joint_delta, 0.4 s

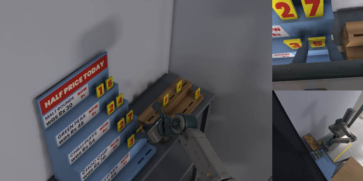R joints -87 95 -95 112 -58 -56 -39, 616 287 127, 75 10 -65, 13 -99 0, 41. Torso joints 534. Camera 1 970 1121, 52 -55 -65, -72 -69 0

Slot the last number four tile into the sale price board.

R517488486591535429404505
